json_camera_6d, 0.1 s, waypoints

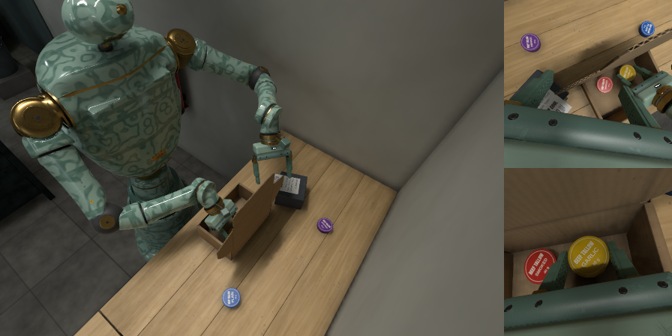R -57 237 1000, 51 77 37, -57 63 -53, 58. L 73 30 931, 10 94 34, -96 18 -19, 100. Base. Camera 977, 4 -61 -79
{"right": {"position": [-0.057, 0.237, 1.000], "rotation": [0.641, -0.060, -0.765, -0.570, 0.630, -0.528], "gripper": 0.058}, "left": {"position": [0.073, 0.030, 0.931], "rotation": [0.242, 0.305, -0.921, -0.965, 0.178, -0.195], "gripper": 0.100}, "base": [0.000, 0.000, 0.000]}

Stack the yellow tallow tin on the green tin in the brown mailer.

{"right": {"position": [-0.058, 0.237, 1.000], "rotation": [0.642, -0.058, -0.764, -0.570, 0.630, -0.527], "gripper": 0.068}, "left": {"position": [0.073, 0.031, 0.932], "rotation": [0.242, 0.305, -0.921, -0.965, 0.178, -0.195], "gripper": 0.100}, "base": [0.000, 0.000, 0.000]}
